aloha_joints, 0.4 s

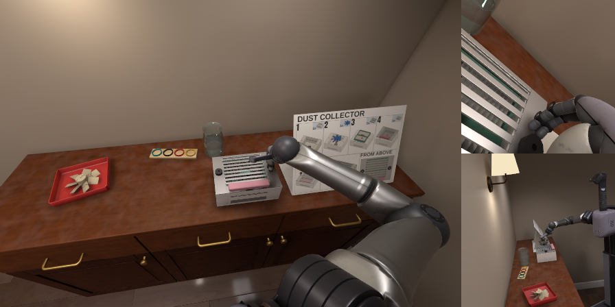R joints 142 106 36 119 46 75 -118, 416 -417 955, -1 2 -100, 76 -65 -2, 34, tips 13 16 104, 20 63 105, 5 63 105, -9 34 55. Torso joints 811. Base. Head -33 46. Camera 117 -48 1485, 58 -38 -72, -55 -83 0
[2.475, 1.849, 0.637, 2.075, 0.809, 1.313, -2.055, 0.42, 0.013, 0.016, 0.104, 0.020, 0.063, 0.105, 0.005, 0.063, 0.105, -0.009, 0.034, 0.055, 0.811, 0.000, 0.000, 0.000, -0.585, 0.798]

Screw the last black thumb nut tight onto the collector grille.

[2.436, 1.929, 0.717, 2.059, 0.884, 1.198, -2.364, 0.42, 0.014, 0.016, 0.104, 0.020, 0.063, 0.105, 0.005, 0.063, 0.105, -0.009, 0.034, 0.054, 0.811, 0.000, 0.000, -0.001, -0.584, 0.798]
